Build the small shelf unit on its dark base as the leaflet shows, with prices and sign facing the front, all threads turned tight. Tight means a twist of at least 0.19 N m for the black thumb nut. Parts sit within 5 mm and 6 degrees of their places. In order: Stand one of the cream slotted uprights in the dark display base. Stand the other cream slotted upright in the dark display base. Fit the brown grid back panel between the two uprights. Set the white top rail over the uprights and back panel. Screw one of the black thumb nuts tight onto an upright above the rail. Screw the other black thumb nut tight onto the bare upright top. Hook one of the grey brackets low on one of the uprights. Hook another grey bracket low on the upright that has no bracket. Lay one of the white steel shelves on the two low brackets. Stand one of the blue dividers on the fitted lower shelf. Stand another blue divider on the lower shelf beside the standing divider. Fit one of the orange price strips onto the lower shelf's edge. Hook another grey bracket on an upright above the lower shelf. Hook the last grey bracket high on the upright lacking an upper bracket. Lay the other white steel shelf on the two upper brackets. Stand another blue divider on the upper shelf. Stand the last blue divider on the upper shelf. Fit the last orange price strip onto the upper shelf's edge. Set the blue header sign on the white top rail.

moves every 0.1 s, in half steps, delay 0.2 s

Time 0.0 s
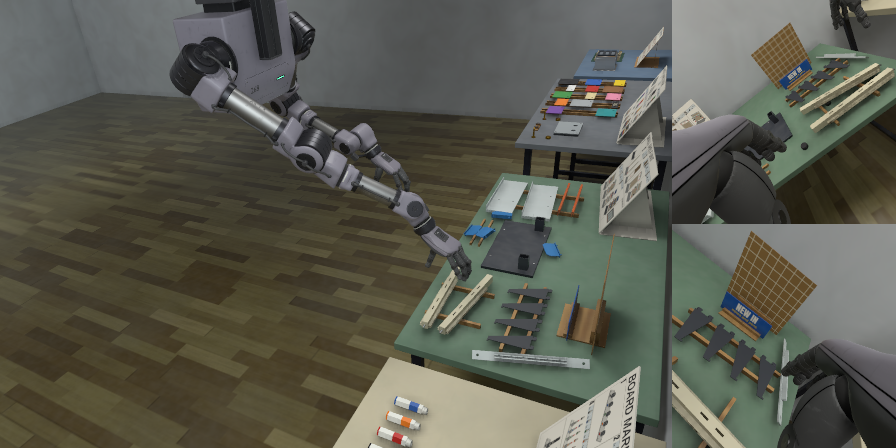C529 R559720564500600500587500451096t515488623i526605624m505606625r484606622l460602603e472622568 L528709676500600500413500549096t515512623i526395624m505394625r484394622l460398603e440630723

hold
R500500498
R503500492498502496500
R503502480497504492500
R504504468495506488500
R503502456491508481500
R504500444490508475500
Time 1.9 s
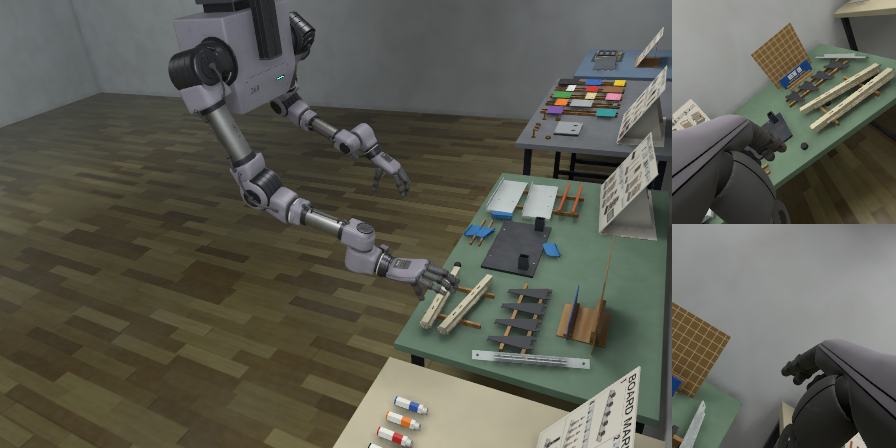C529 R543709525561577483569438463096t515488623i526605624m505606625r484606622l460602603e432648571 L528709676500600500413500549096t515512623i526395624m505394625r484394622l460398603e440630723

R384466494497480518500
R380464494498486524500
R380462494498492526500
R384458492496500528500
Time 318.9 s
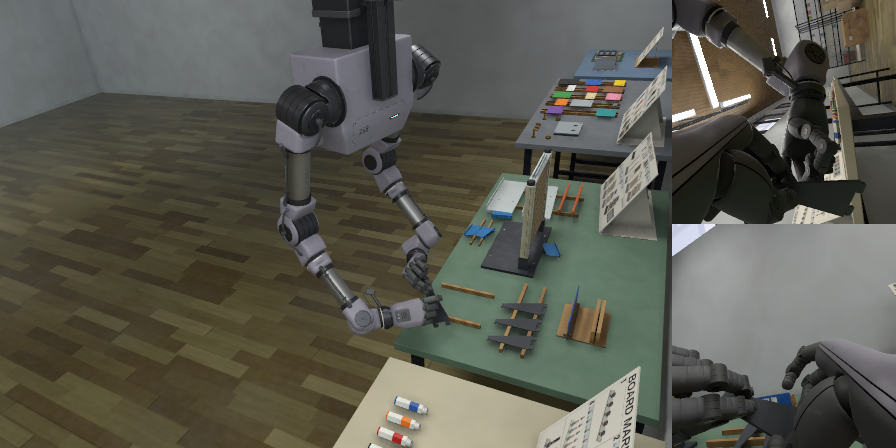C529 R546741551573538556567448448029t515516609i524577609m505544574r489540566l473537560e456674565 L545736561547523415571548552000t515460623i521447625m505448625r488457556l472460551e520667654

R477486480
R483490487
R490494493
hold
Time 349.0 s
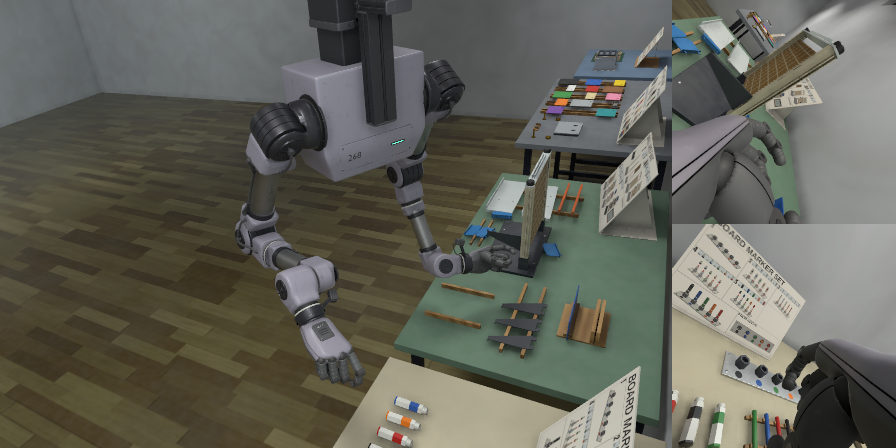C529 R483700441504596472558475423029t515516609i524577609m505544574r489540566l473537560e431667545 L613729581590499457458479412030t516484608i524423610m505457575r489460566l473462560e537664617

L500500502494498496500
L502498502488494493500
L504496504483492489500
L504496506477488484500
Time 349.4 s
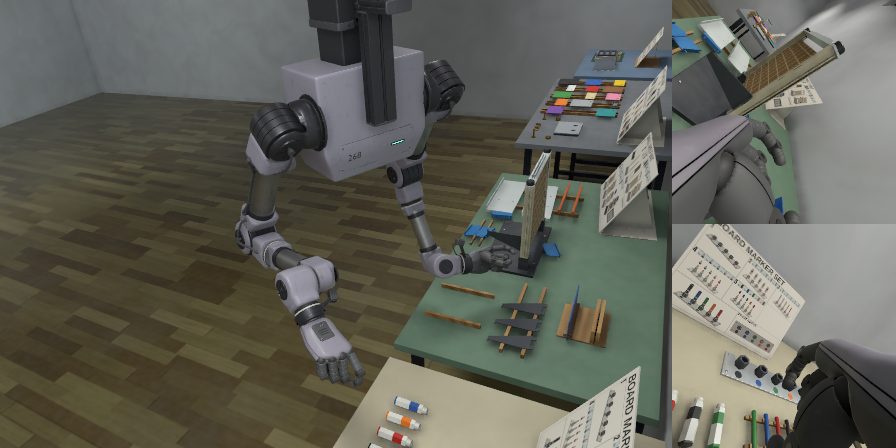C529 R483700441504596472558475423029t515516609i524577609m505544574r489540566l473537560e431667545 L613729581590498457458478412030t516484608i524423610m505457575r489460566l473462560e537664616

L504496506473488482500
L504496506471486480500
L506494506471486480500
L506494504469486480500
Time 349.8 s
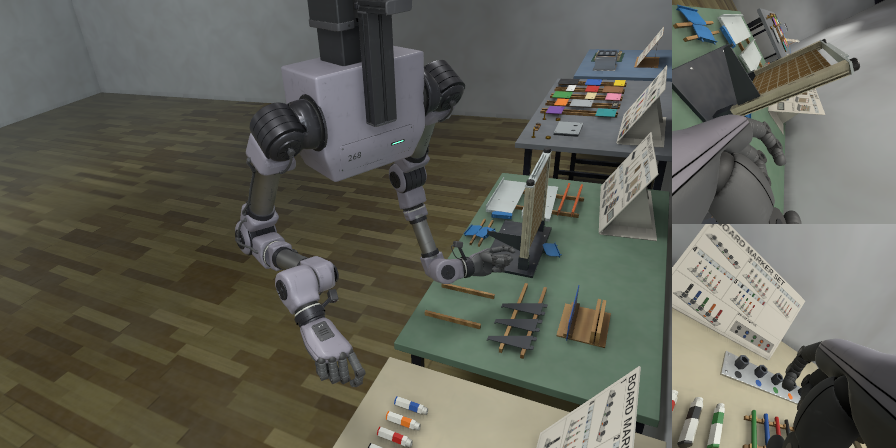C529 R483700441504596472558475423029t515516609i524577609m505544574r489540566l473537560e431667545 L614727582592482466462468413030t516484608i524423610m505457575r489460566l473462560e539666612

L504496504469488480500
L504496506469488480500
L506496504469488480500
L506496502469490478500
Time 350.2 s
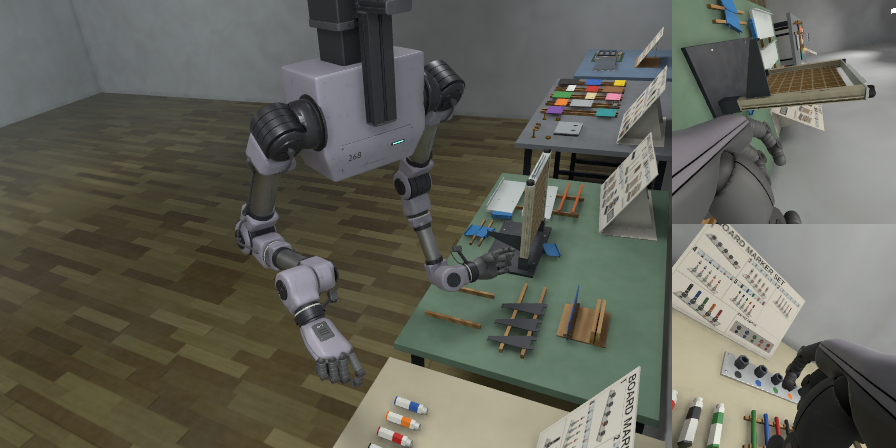C529 R483700441504596472558475423029t515516609i524577609m505544574r489540566l473537560e431667545 L615725584591462481464455418030t516484608i524423610m505457575r489460566l473462560e541670606

L504498502469490478500
L504498504469490478500
L506498504471490480500
L506498504471488480500
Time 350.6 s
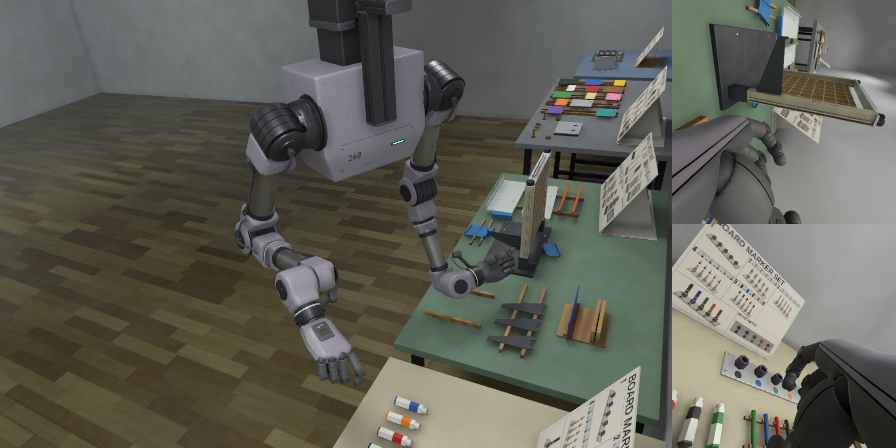C529 R483700441504596472558475423029t515516609i524577609m505544574r489540566l473537560e431667545 L615724585584446498462443427030t516484608i524423610m505457575r489460566l473462560e545672600

L506498502469488478500
L504498502469490478500
L506500502471490478500
L506502504471490478500
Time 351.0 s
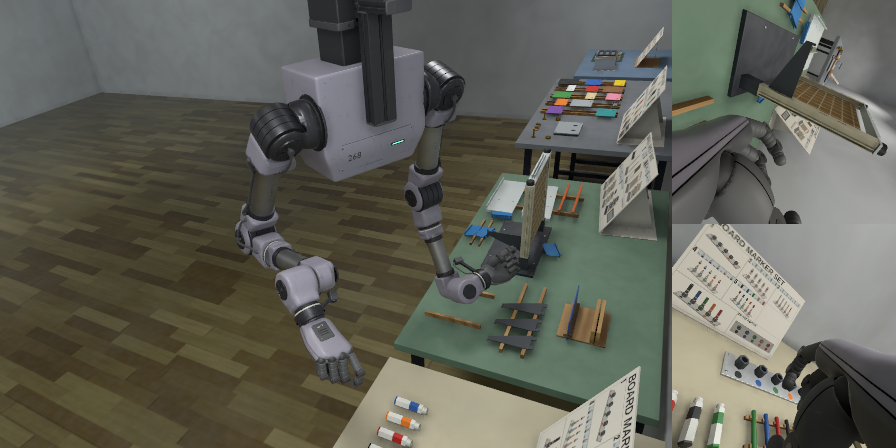C529 R483700441504596472558475423029t515516609i524577609m505544574r489540566l473537560e431667545 L616723587574435517458435437030t516484608i524423610m505457575r489460566l473462560e548674595

L506502502470490476500
L504502502472490476500
L504502502472490476500
L506504502471490478500
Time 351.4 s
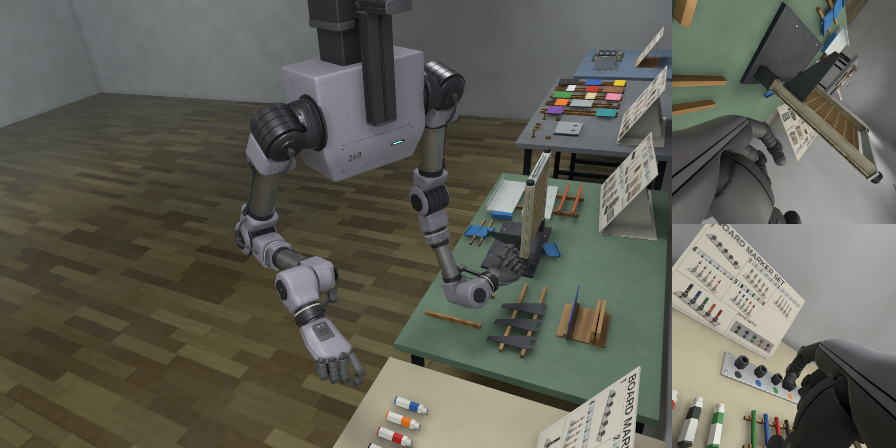C529 R483700441504596472558475423029t515516609i524577609m505544574r489540566l473537560e431667545 L617723588561430537450430448030t516484608i524423610m505457575r489460566l473462560e551675590

L506504502472488476500
L506506502472488476500
L504506502474488476500
L504508502474488476500
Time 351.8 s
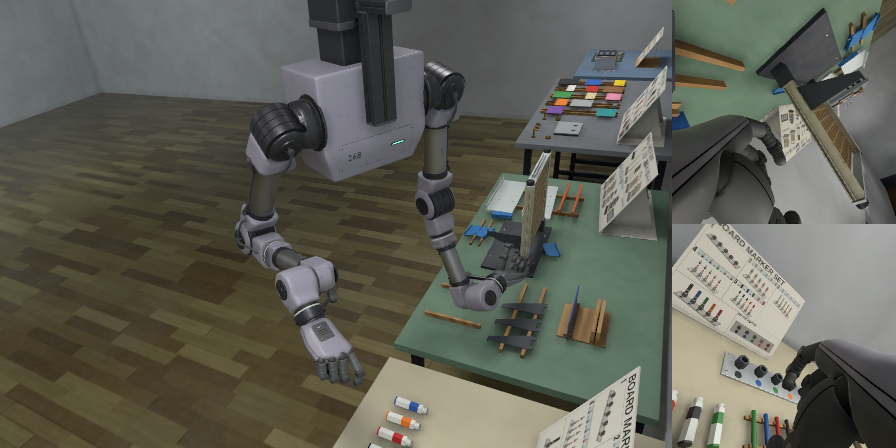C529 R483700441504596472558475423029t515516609i524577609m505544574r489540566l473537560e431667545 L617724590545430556442430459030t516484608i524423610m505457575r489460566l473462560e555676585

L504508500474490474500
L504508500474490474500
L504510500474488474500
L504510500474488476500
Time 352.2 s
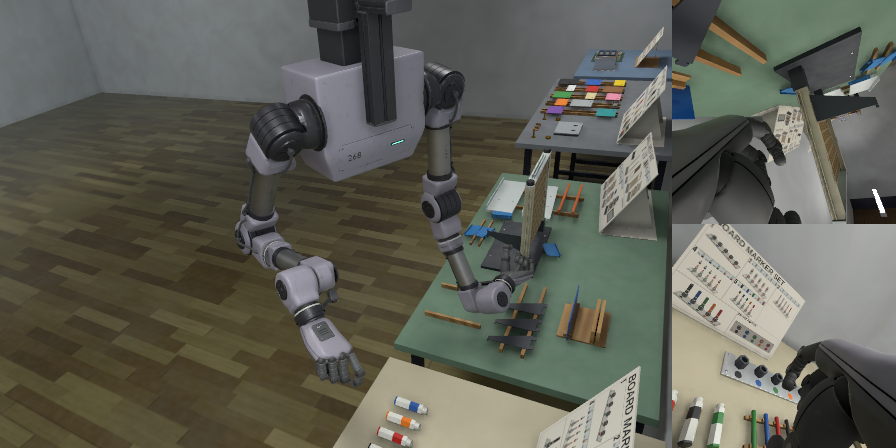C529 R483700441504596472558475423029t515516609i524577609m505544574r489540566l473537560e431667545 L617726591527436572432434467030t516484608i524423610m505457575r489460566l473462560e558677581

L504510498474488474500
L502512498474488474500
L502514498474486474500
L502514498476486474500
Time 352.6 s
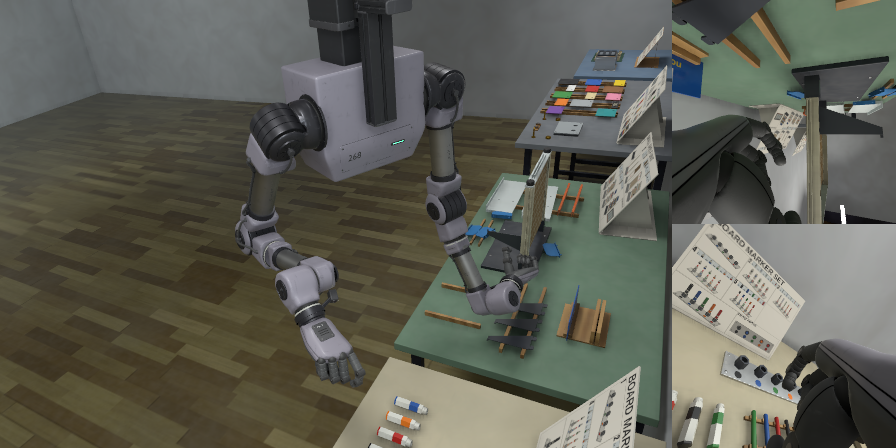C529 R483700441504596472558475423029t515516609i524577609m505544574r489540566l473537560e431667545 L617728591509448585423442473030t516484608i524423610m505457575r489460566l473462560e561677578

L504514496476486472500
L504514496478486472500
L502514496478486472500
L502514496478486474500
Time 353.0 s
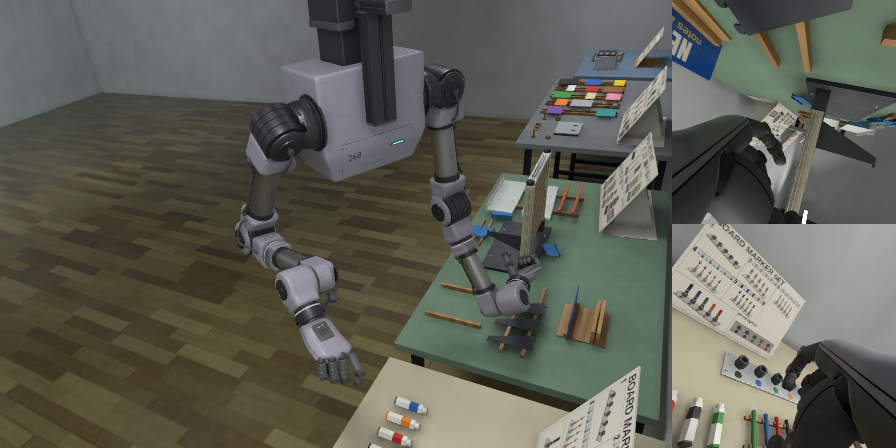C529 R483700441504596472558475423029t515516609i524577609m505544574r489540566l473537560e431667545 L617732591492464593415453474030t516484608i524423610m505457575r489460566l473462560e564676576

L502516496476486472500
L502518494476486472500
L502518494478486472500
L503518492480484473500
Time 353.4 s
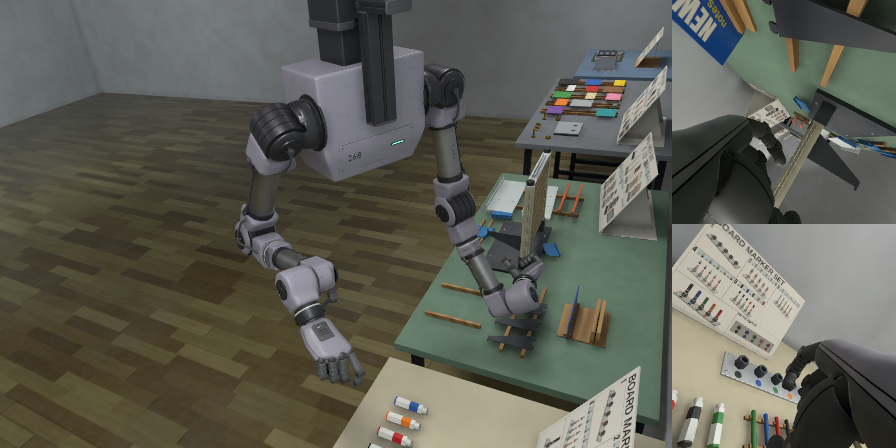C529 R483700441504596472558475423029t515516609i524577609m505544574r489540566l473537560e431667545 L617736590476483596410467472030t516484608i524423610m505457575r489460566l473462560e567676574

L505518492480484473500
L505518492478484472500
L502518494478484472500
L502518494480484473500
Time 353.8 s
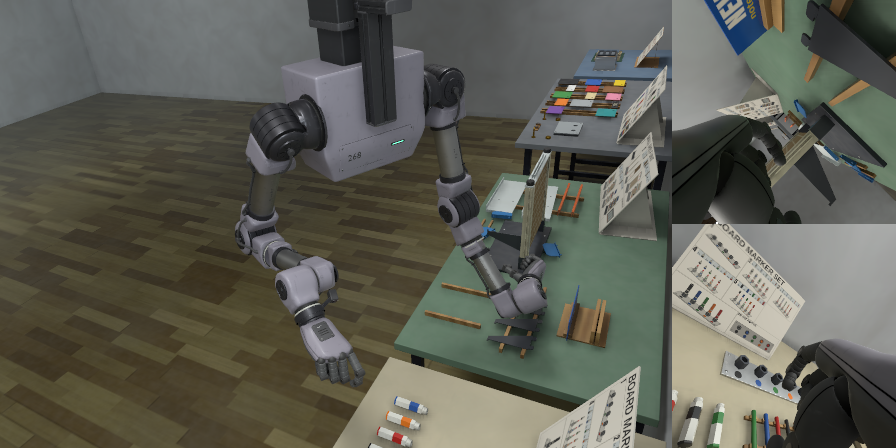C529 R483700441504596472558475423029t515516609i524577609m505544574r489540566l473537560e431667545 L617740589464504593408481466030t516484608i524423610m505457575r489460566l473462560e569676573

L503518492482484473500
L503518490482484473500
L503518490480482471500
L505520492480482471500
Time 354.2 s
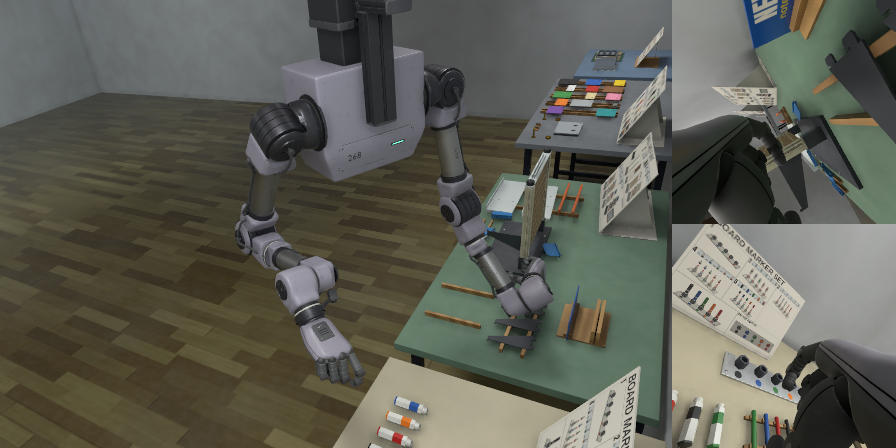C529 R483700441504596472558475423029t515516609i524577609m505544574r489540566l473537560e431667545 L617745587457526586410493457030t516484608i524423610m505457575r489460566l473462560e570676573

L505520492482482473500
L503518490482482473500
L503518490480482473500
L503518492482482473500
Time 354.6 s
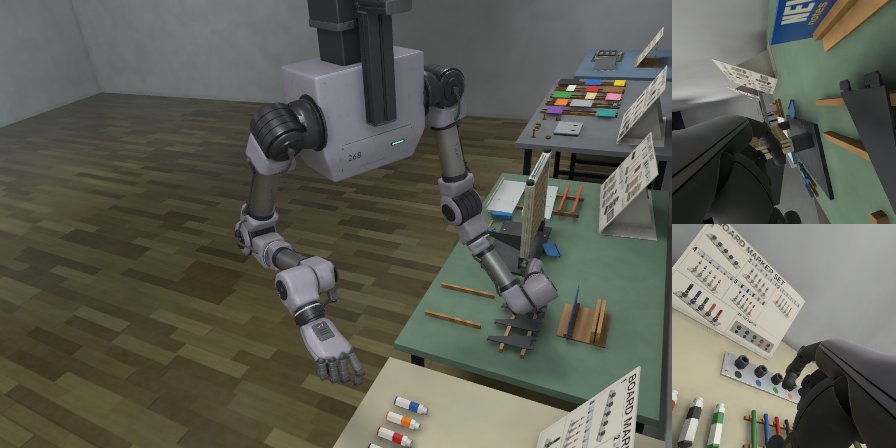C529 R483700441504596472558475423029t515516609i524577609m505544574r489540566l473537560e431667545 L618750585454547575416505446030t516484608i524423610m505457575r489460566l473462560e571676574

L505518492482482473500
L505518490482482473500
L503516492482482473500
L503516492482480473500
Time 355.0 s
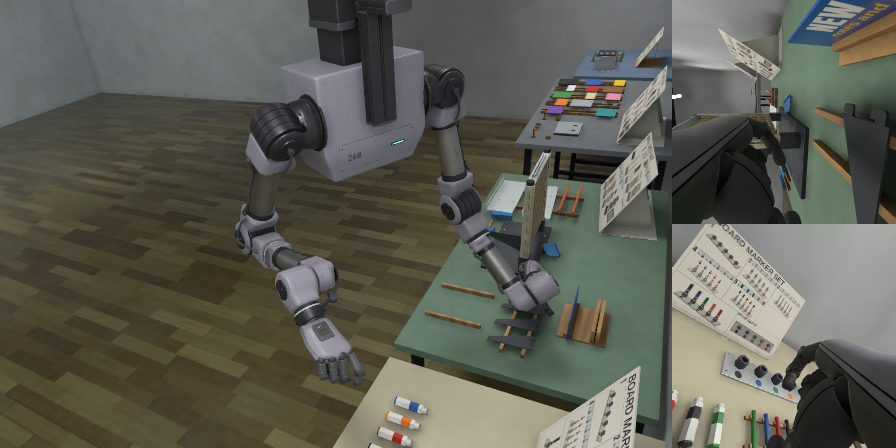C529 R483700441504596472558475423029t515516609i524577609m505544574r489540566l473537560e431667545 L619755582456566561426513433030t516484608i524423610m505457575r489460566l473462560e571676576

L503516492482480473500
L503516492482482473500
L501516492482482473500
L498514494482480473500
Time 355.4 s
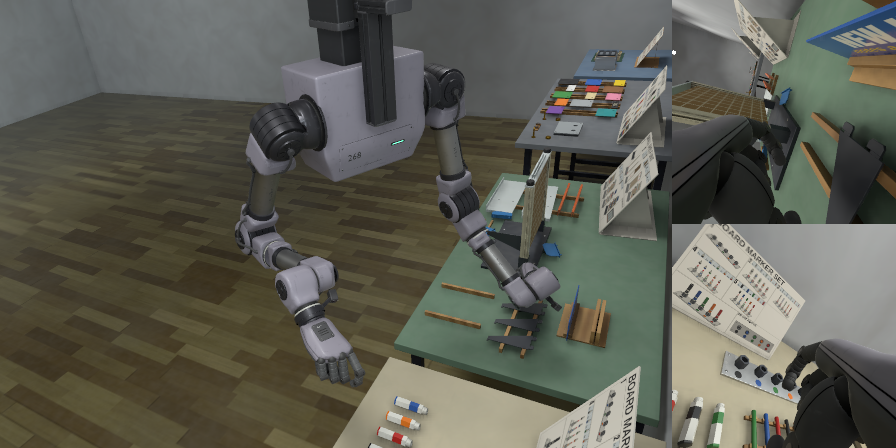C529 R483700441504596472558475423029t515516609i524577609m505544574r489540566l473537560e431667545 L620759580464582545440517422030t516484608i524423610m505457575r489460566l473462560e570676579

L500512494480480475500
L500512494480480475500
L498512494480480473500
L496510494480482475500
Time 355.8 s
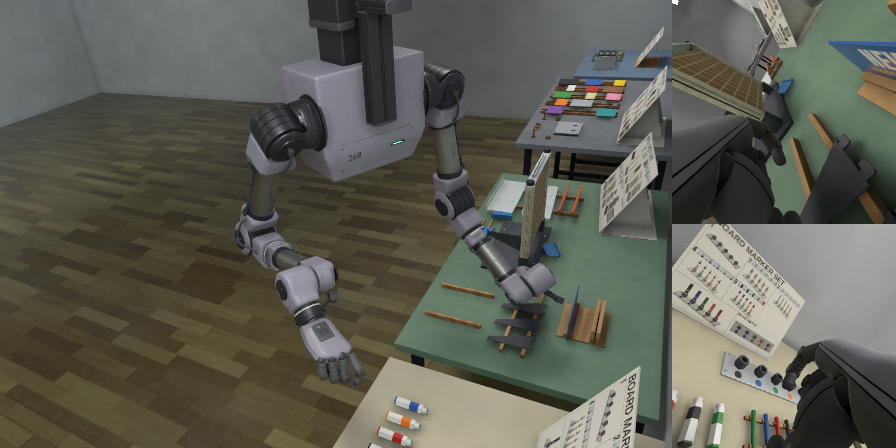C529 R483700441504596472558475423029t515516609i524577609m505544574r489540566l473537560e431667545 L620762578476593529455516412030t516484608i524423610m505457575r489460566l473462560e567676584

L496508496482482477500
L498506498481484479500
L498506496485488483500
L498504498489490487500
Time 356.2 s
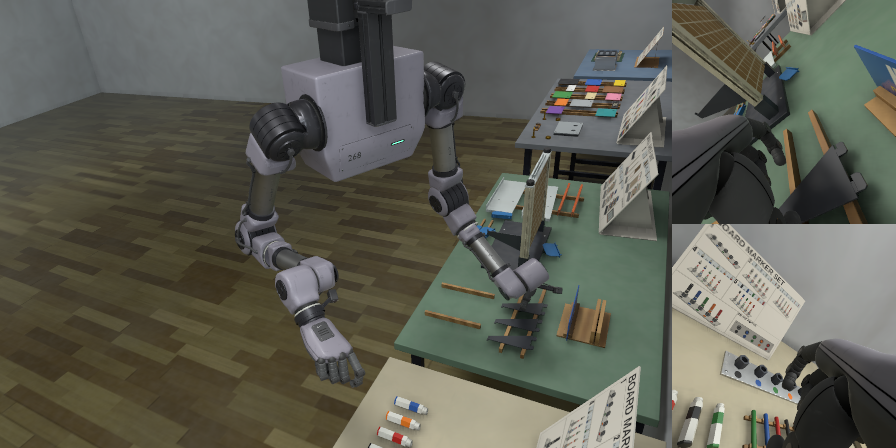C529 R483700441504596472558475423029t515516609i524577609m505544574r489540566l473537560e431667545 L620765576492599512471509405030t516484608i524423610m505457575r489460566l473462560e564675589

hold
L500500500498498498500
hold
hold
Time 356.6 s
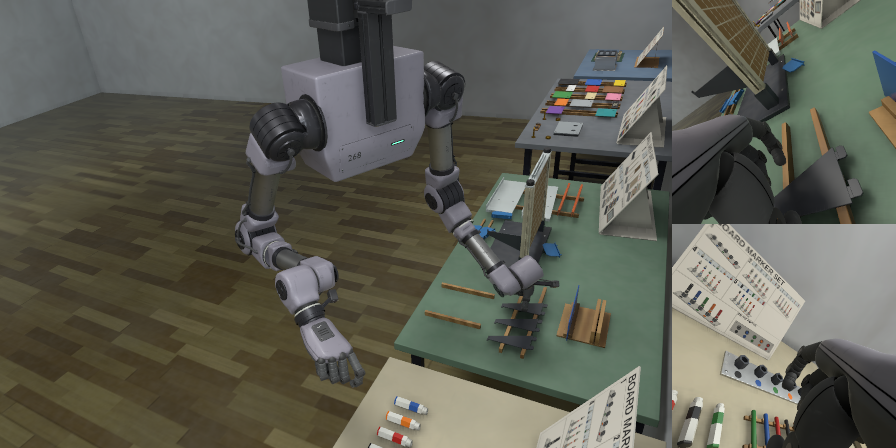C529 R483700441504596472558475423029t515516609i524577609m505544574r489540566l473537560e431667545 L620766575500600504478504402030t516484608i524423610m505457575r489460566l473462560e562675592

L500504500
L500510502
L500516502
L498518502
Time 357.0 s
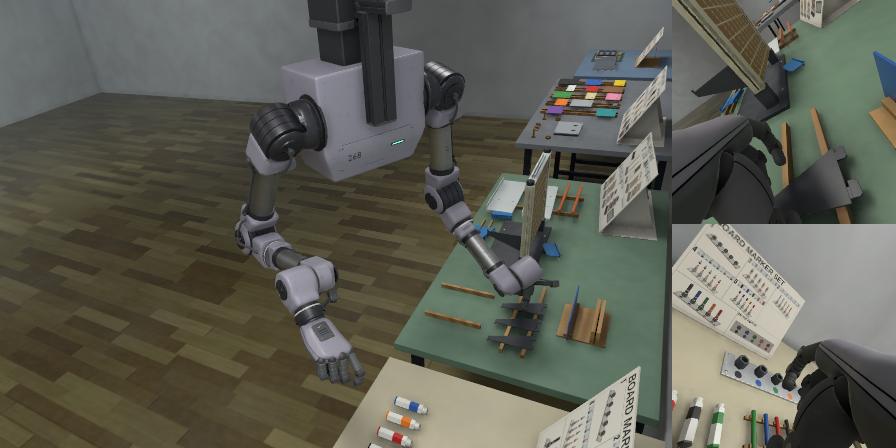C529 R483700441504596472558475423029t515516609i524577609m505544574r489540566l473537560e431667545 L620766575501600504479504402030t516484608i524423610m505457575r489460566l473462560e562675592

L498520502
L500520502
L500518502
L500514500
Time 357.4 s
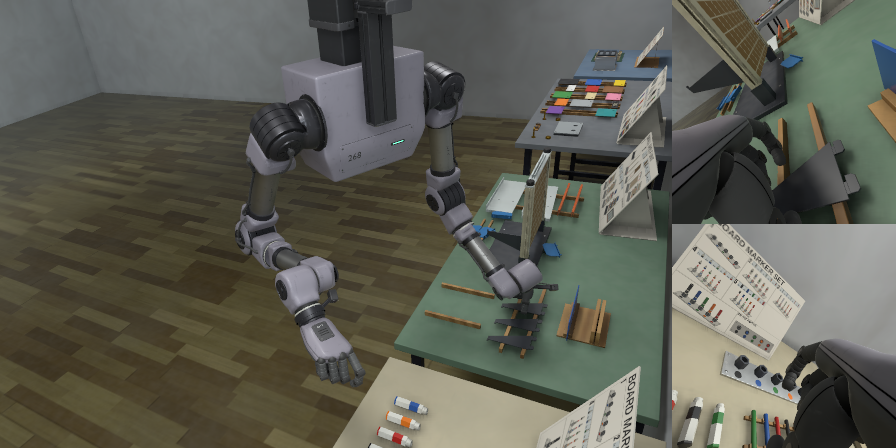C529 R483700441504596472558475423029t515516609i524577609m505544574r489540566l473537560e431667545 L620770575500600504479504402030t516484608i524423610m505457575r489460566l473462560e563675590

L500512500
L500508500
L502504500
hold
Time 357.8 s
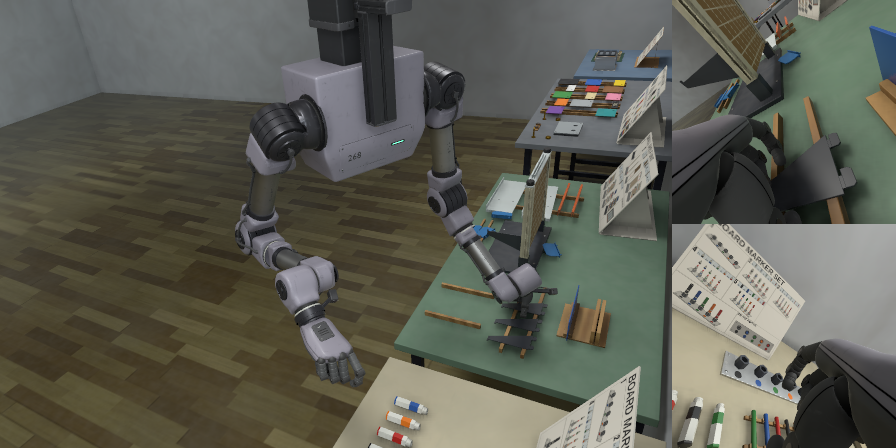C529 R483700441504596472558475423029t515516609i524577609m505544574r489540566l473537560e431667545 L620773576501600504479504402030t516484608i524423610m505457575r489460566l473462560e564676588

hold
L500500500t500498500i500502500
Lt500495500i500505500
hold
Lt500495500i500505500
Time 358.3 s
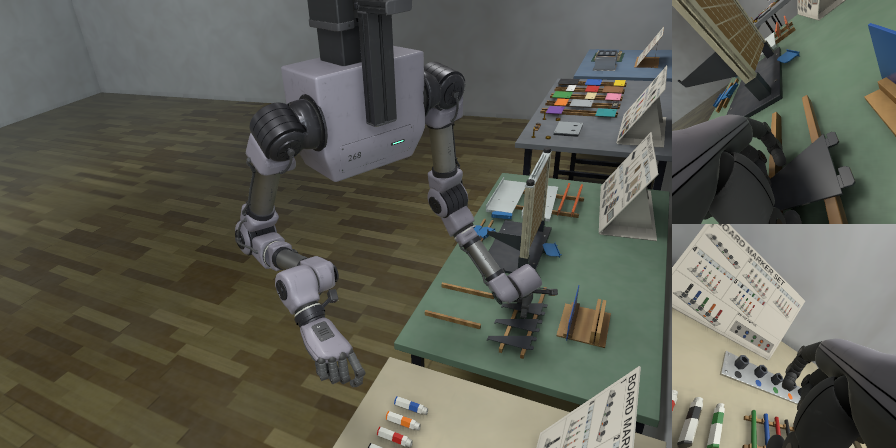C529 R483700441504596472558475423029t515516609i524577609m505544574r489540566l473537560e431667545 L620774576501600504479504402028t516484608i524424610m505457575r489460566l473462560e564676587

Lt500496500i500505500
Lt500501500i500501500
Lt500498499i500503498m500500498r500500498l500500499
Lt501494498i500506497m500500497r500500497l500500497
Lt501492498i500506497m500500497r500500497
Lt501492499i500507498m500500497r500500497l500500497
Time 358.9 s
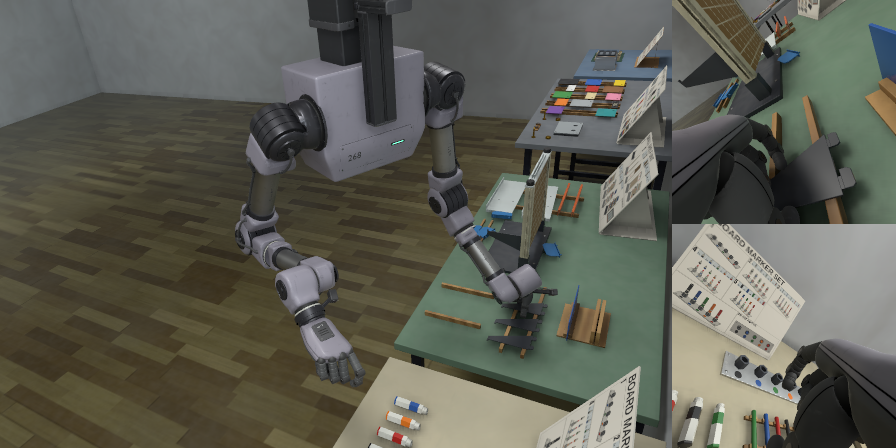C529 R483700441504596472558475423029t515516609i524577609m505544574r489540566l473537560e431667545 L620774576501600504479504402022t515480608i523429609m505457573r489460565l473462559e564676587

Lt501496500i500504500m500500497r500500497l500500498
L500498500m500500497r500500497l500500498
L500492500m500500497r500499498l500499498
L500482500t500497499
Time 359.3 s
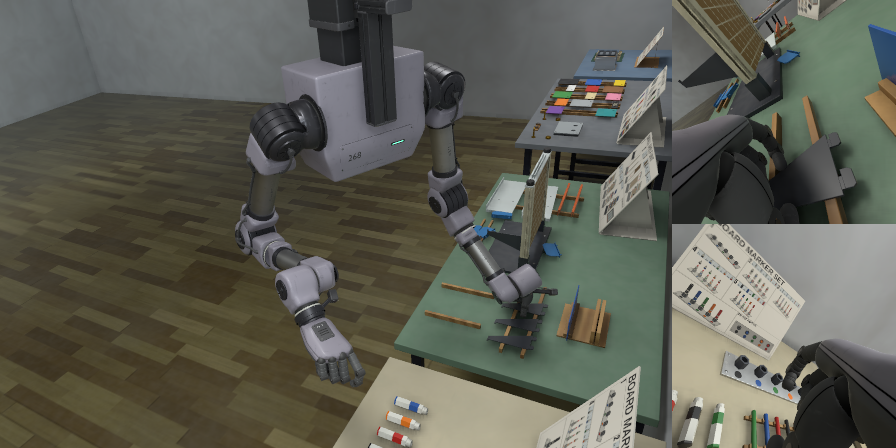C529 R483700441504596472558475423029t515516609i524577609m505544574r489540566l473537560e431667545 L620773576501600504479504402020t515478608i523430609m505457569r489460561l473462556e564676587

L500472502r500499500l500499500
L500470502
L500472500
L500482500
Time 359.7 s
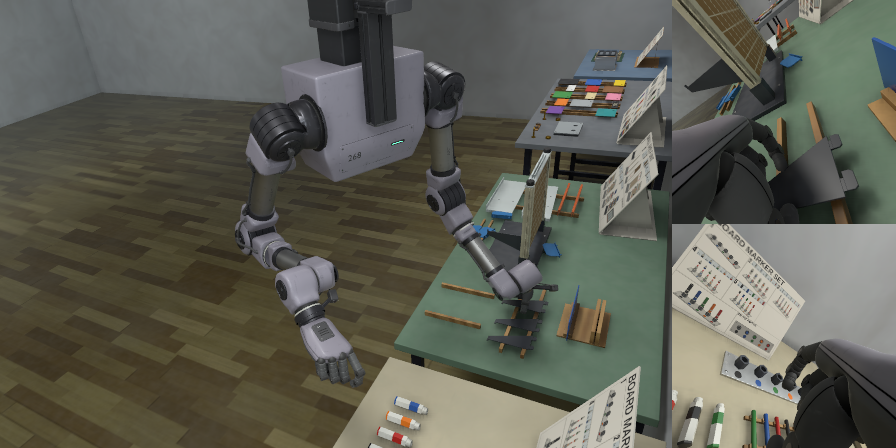C529 R483700441504596472558475423029t515516609i524577609m505544574r489540566l473537560e431667545 L620769576501600504479504402020t515478608i523430610m505457567r488459560l473461554e563675590

L500494500
Lm500500501
hold
L500498500498500500500
L508486501496500504500
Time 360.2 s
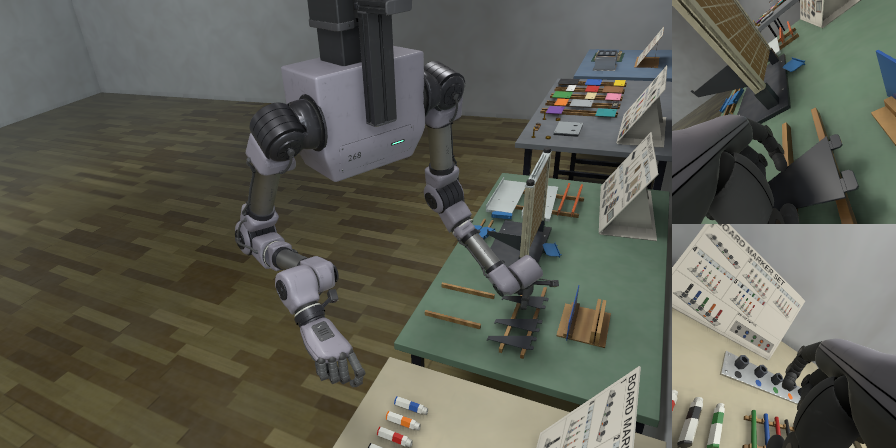C529 R483700441504596472558475423029t515516609i524577609m505544574r489540566l473537560e431667545 L620766576500600504479504402020t515478608i523430610m505457567r488459560l473461555e562675593

L520470501491500511500
L534454500485500517500
L540446499480502523500
L544444499478506527500
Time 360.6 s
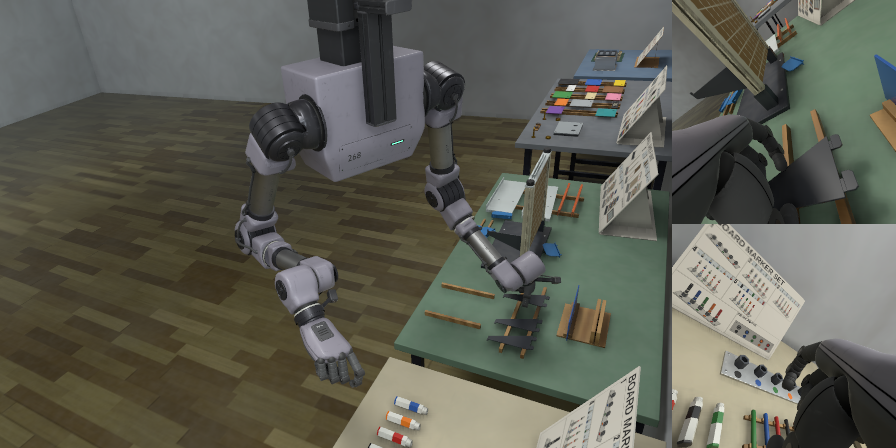C529 R483699441504596472558475423029t515516609i524577609m505544574r489540566l473537560e431667545 L622763576497600500479500402020t515478608i523430610m505457568r488459560l473461555e564674596

L548444499476508528500
L550444501476508528500
L550446503476508528500
L552444504474510528500
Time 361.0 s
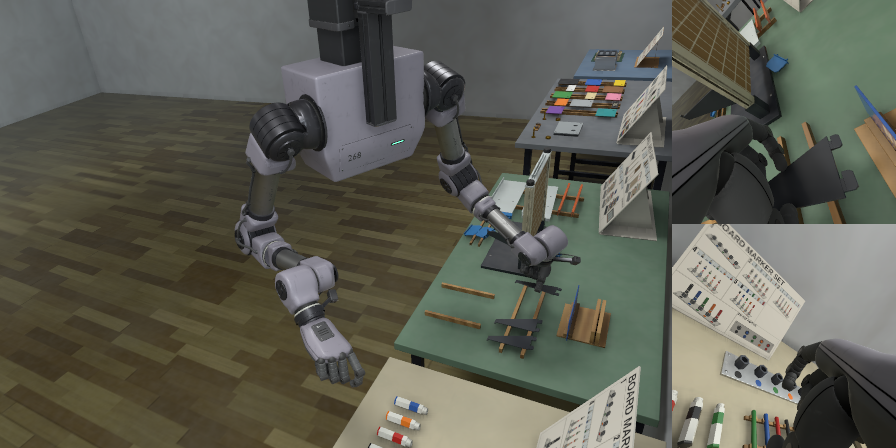C529 R483700441504596472558475423029t515516609i524577609m505544574r489540566l473537560e431667544 L630752575479597485477480405020t515478608i523430610m505457568r488459560l473461555e578667608

L550440505474508528500
L550430507474508528500
L548422507474506528500
L542414505474506530500
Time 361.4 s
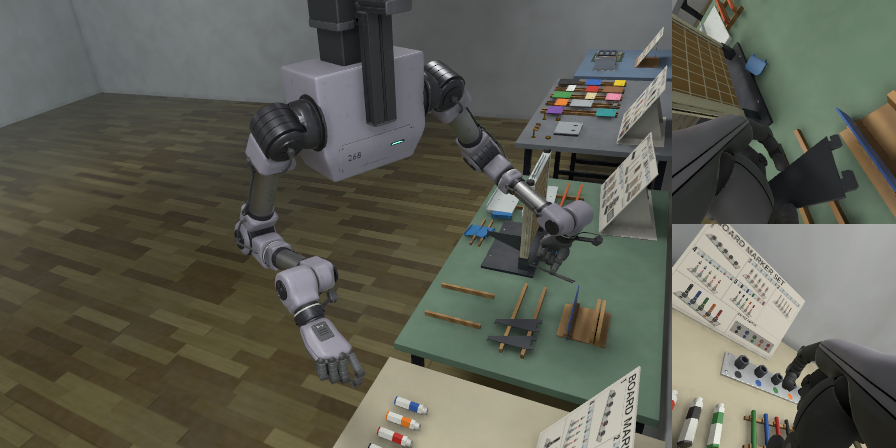C529 R483700441504596472558475423029t515516609i524577609m505544574r489540566l473537560e431667544 L639740575459586471477459412020t515478608i523430610m505457568r488459560l473461555e597654618

L538406503474504530500
L530400498474506530500
L523396494476506528500
L517394489478508529500
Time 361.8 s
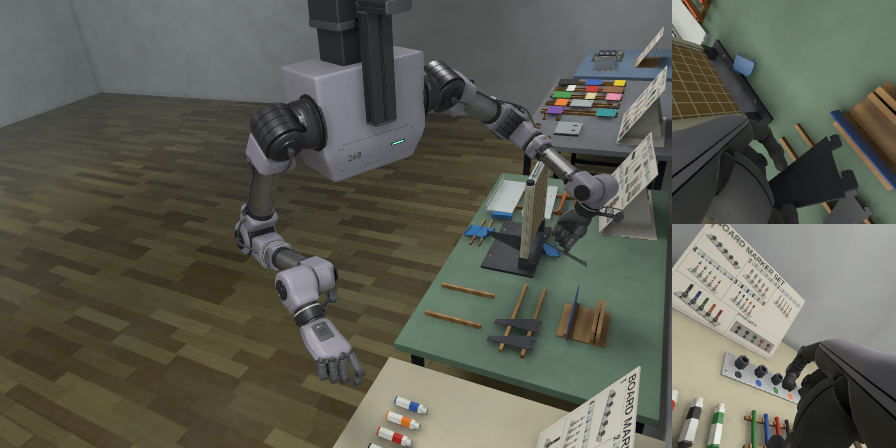C529 R483700441504596472558475423029t515516609i524577609m505544574r489540566l473537560e431667544 L647721575441569459484440422020t515478608i523430610m505457568r488459560l473461555e616631623

L515392489478510529500
L513392489478510529500
L515394487480508525500
L519400489483508521500
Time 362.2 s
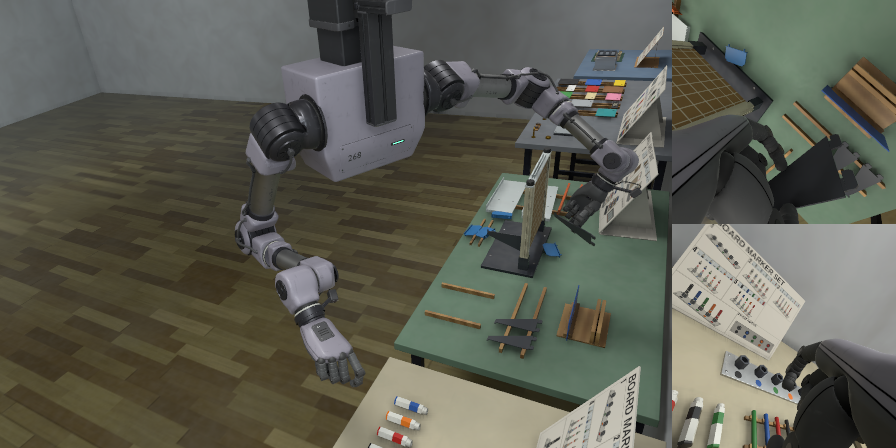C529 R483700441504596472558475423029t515516609i524577609m505544574r489540566l473537560e431667545 L650699573426548453494426434020t515478608i523430610m505457568r488459560l473461555e628608620

L523410492483506517500
L521428493485504513500
L516448497489502509500
L510474499
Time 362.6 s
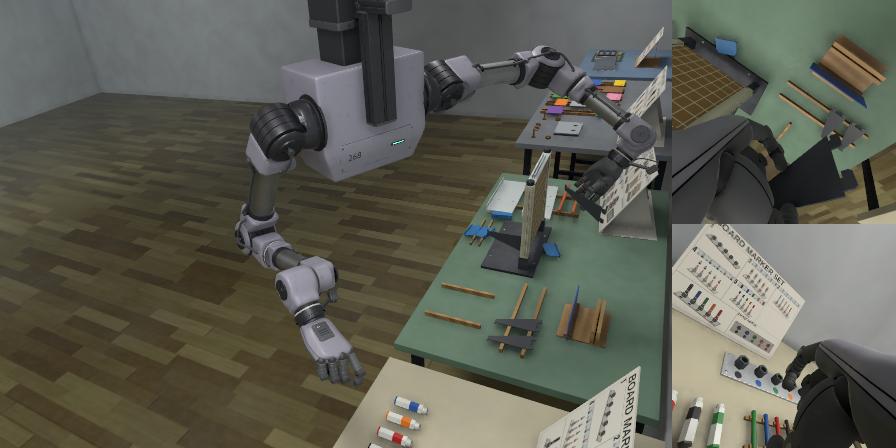C529 R483700441504596472558475423029t515516609i524577609m505544574r489540566l473537560e431667545 L653677570417530452502417444020t515478608i523430610m505457568r488459560l473461555e634595614

L504490500
hold
hold
hold
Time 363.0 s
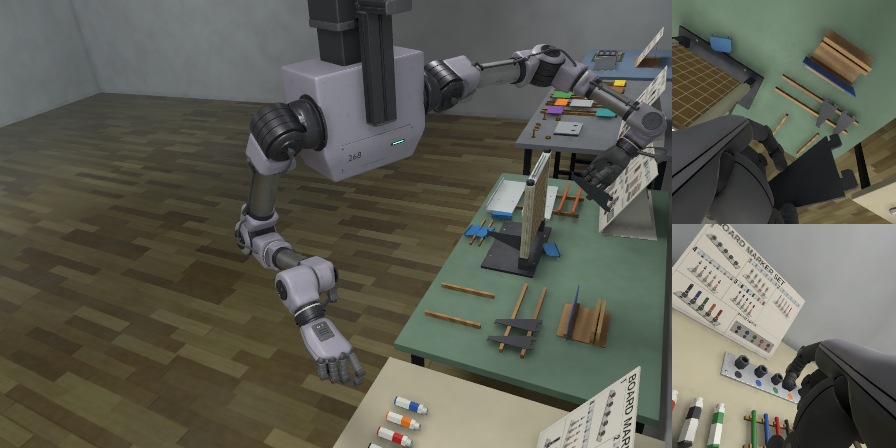C529 R483700441504596472558475423029t515516609i524577609m505544574r489540566l473537560e431667545 L656670570416524452505415448020t515478608i523430610m505457568r488459560l473461555e634594614

hold
L500502502
hold
hold
hold
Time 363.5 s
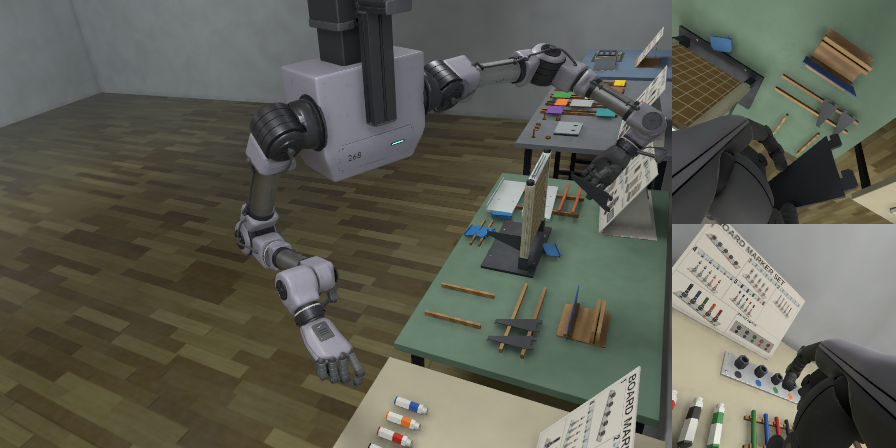C529 R483700441504596472558475423029t515516609i524577609m505544574r489540566l473537560e431667545 L656670570416524452505415448020t515478608i523430610m505457568r488459560l473461555e634594613

B498504504
B494514515
B488528530
B481541544
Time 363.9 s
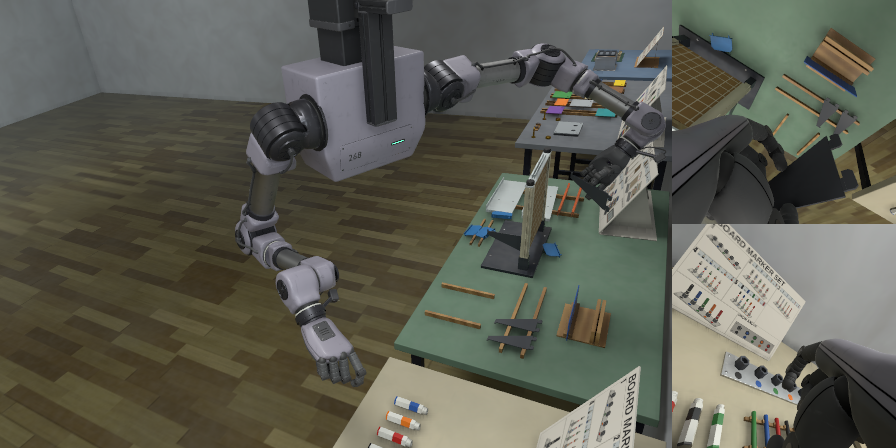C529 R484699441504596472559475423029t515516609i524577609m505544574r489540566l473537560e431667545 L656671572416524451506415448020t515478608i523430610m505457568r488459560l473461555e634594614

B477549553
B476552556
B478549553
B481542546
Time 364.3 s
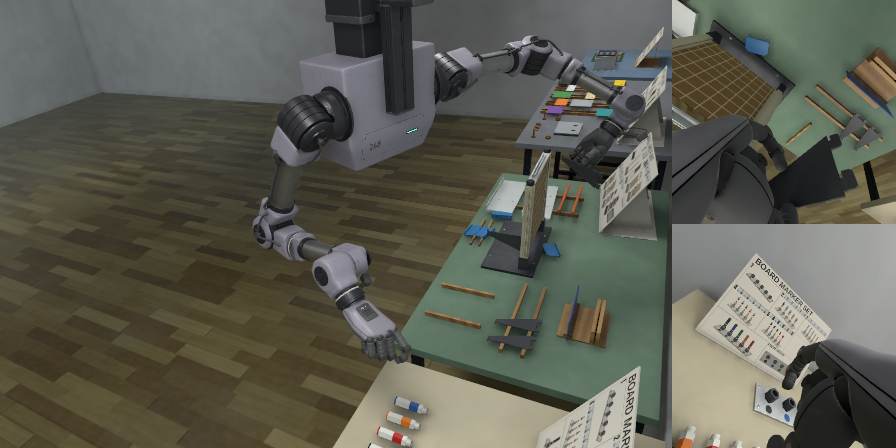C529 R510700457508596473569475432029t515516609i524577609m505544574r489540566l473537560e442667550 L663670608424525440512415449020t515478608i523430610m505457568r488459560l473461555e635594643

B487529532
B493515517
B497509509
B498516516
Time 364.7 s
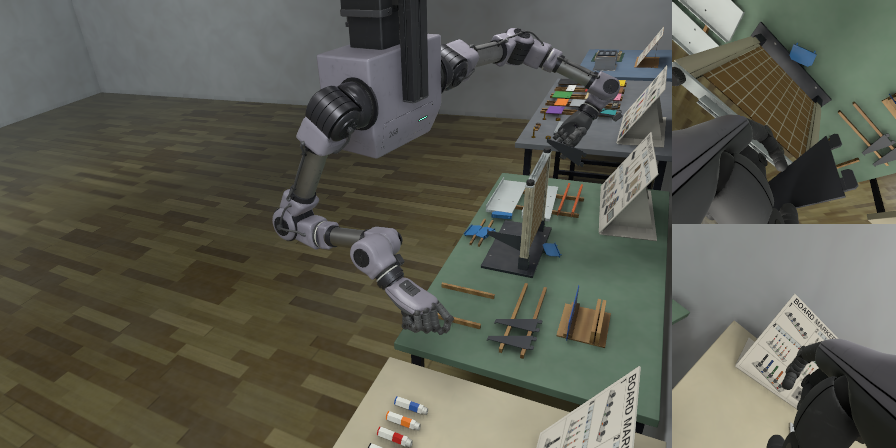C529 R532700473511596474576475440029t515516609i524577609m505544574r489540566l473537560e455667559 L666670642432525431519415451020t515478608i523430610m505457568r488459560l473461555e633594677

B495532532
B492546546
B490556555
B490557556
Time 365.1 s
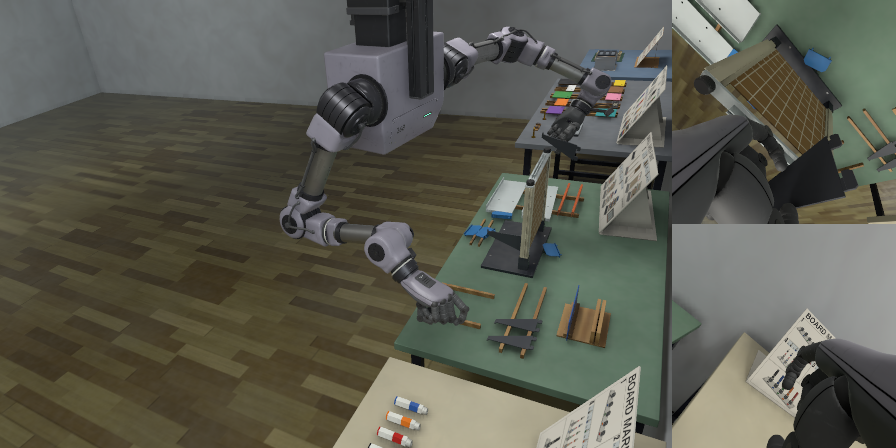C529 R545699480513596474580475446029t515516609i524577609m505544574r489540566l473537560e460667561 L667671658436524427522415452020t515478608i523430610m505457568r488459560l473461555e632594689

B491551551
B492543543
B495529529
B498514514
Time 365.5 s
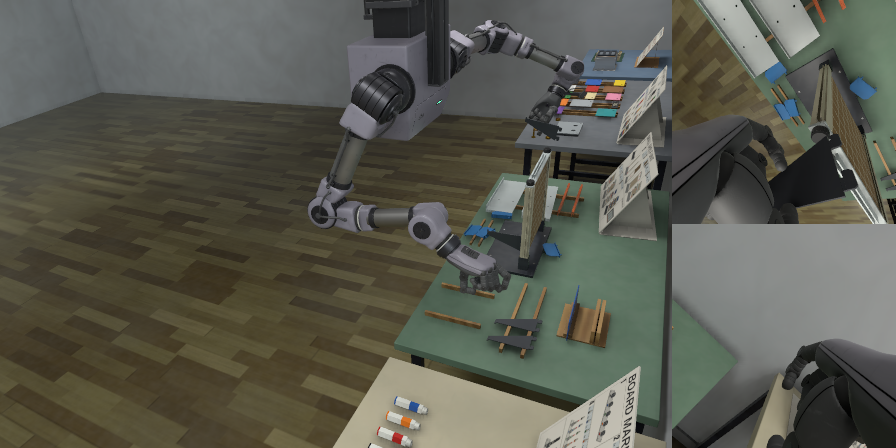C529 R574700506516596477588475459029t515516609i524577609m505544574r489540566l473537560e478667572 L667670701448525418529415456020t515478608i523430610m505457568r488459560l473461555e628594725

hold
hold
hold
hold
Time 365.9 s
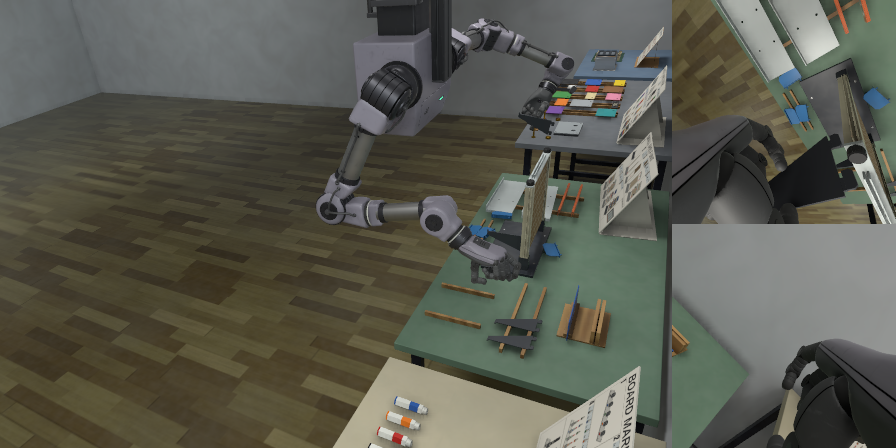C529 R580699512517596477589475462029t515516609i524577609m505544574r489540566l473537560e483667576 L665670710451524416531415458020t515478608i523430610m505457568r488459560l473461555e625594737

hold
Lt502497499
hold
hold
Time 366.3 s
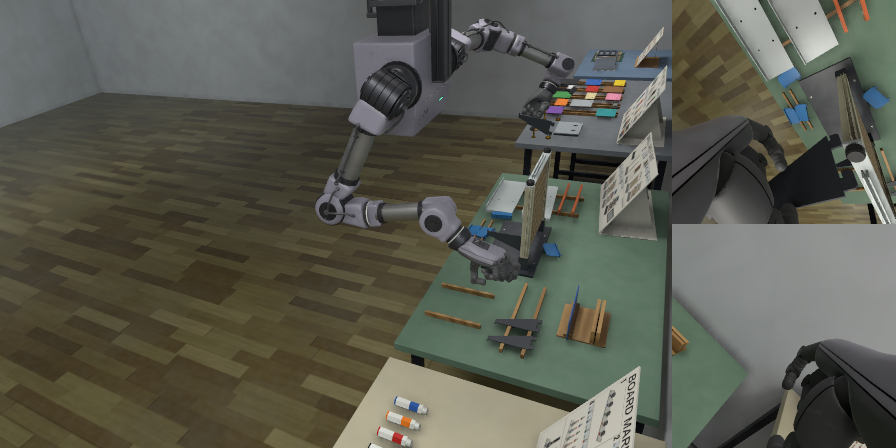C529 R580700512517596477589475462029t515516609i524577609m505544574r489540566l473537560e483667576 L665670710451524416531415457020t515478608i523430610m505457568r488459560l473461555e625594736

R500502500 L500502500
R500508500e500508500 L500508500e500508500
R500520500e500520500 L500518500e502516500
R500530500e500532500 L500530500e502528498
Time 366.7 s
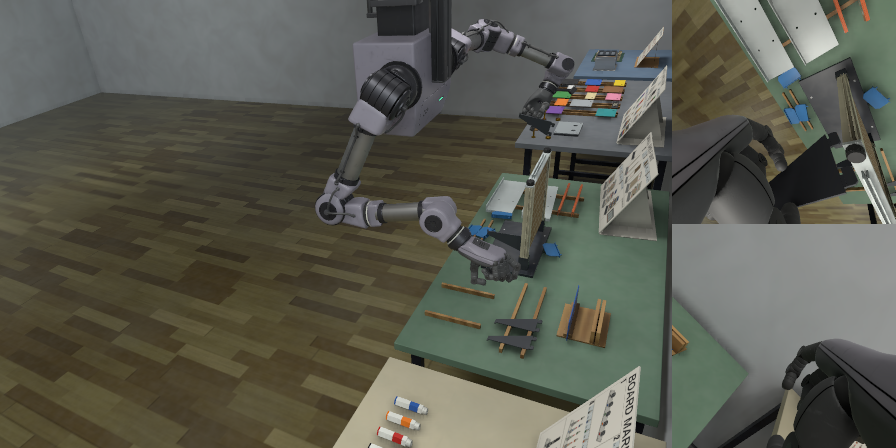C529 R580700512517596477589475462029t515516609i524577609m505544574r489540566l473537560e483667576 L665671710451524416531415457020t517478608i523430610m505457568r488459560l473461555e624594737

R500540500e500540500 L500540500e498546502
R500548500e500542502 L500550500e492566503
R500550500e500542502 L502550500e490568503
R500550500e500542502 L502548500e494560502
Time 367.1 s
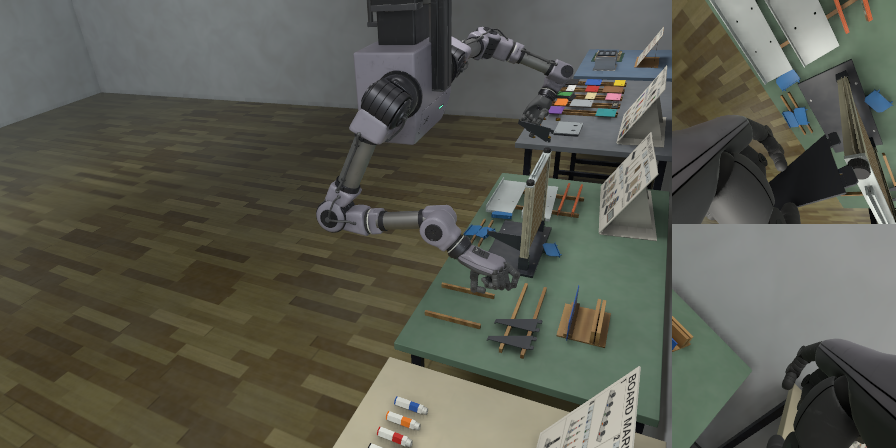C529 R580707512517596477589475462029t515516609i524577609m505544574r489540566l473537560e483673576 L665678710451524416531415457020t517478608i523430610m505457568r488459560l473461555e624601737

R500546500e500542500 L502544500t499497499e498548500
R500542500e500542500 L500542500e500544500
R500538500e500542500 L500538500e502536500
R500538500e500542500 L500540500e500538500
